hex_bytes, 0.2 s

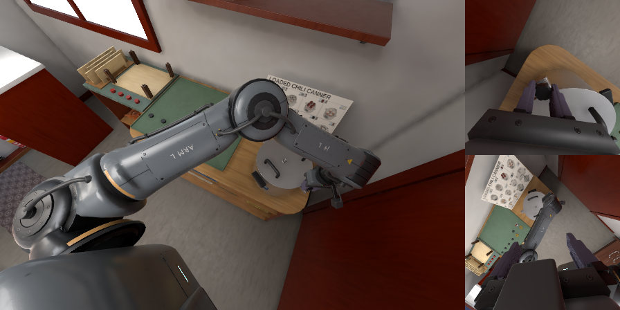R 220 45 126, 5 98 19, 41 16 -90, 94. L 309 616 171, 0 100 0, -100 0 8, 30. Base. Head 47 63. Camera 790, 0 89 46, 100 0 0

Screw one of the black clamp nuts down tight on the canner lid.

80080080080080080000080080080080080080091F800800800800800
